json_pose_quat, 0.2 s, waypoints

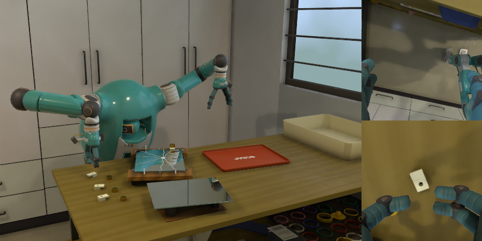R 386 -354 46, 1 0 -100, -98 21 -1, 29, tips 0 -23 129, 12 24 130, -12 22 130. L 270 450 171, -1 0 -100, 0 -100 0, 126, tips 0 75 145, 12 -74 147, -12 -74 147. Base. Camera 1816 -1011 640, -76 59 -26, 61 79 0
{"right": {"position": [0.386, -0.354, 0.046], "rotation": [0.001, -0.627, 0.779, -0.003], "gripper": 0.029, "thumb": [0.000, -0.023, 0.129], "index": [0.012, 0.024, 0.130], "middle": [-0.012, 0.022, 0.130]}, "left": {"position": [0.270, 0.450, 0.171], "rotation": [0.001, -1.000, 0.000, 0.004], "gripper": 0.126, "thumb": [0.000, 0.075, 0.145], "index": [0.012, -0.074, 0.147], "middle": [-0.012, -0.074, 0.147]}, "base": [0.000, 0.000, 0.000]}

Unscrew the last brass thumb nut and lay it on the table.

{"right": {"position": [0.388, -0.334, 0.082], "rotation": [0.001, -0.582, 0.813, -0.003], "gripper": 0.034, "thumb": [0.000, -0.026, 0.129], "index": [0.012, 0.025, 0.130], "middle": [-0.012, 0.025, 0.130]}}
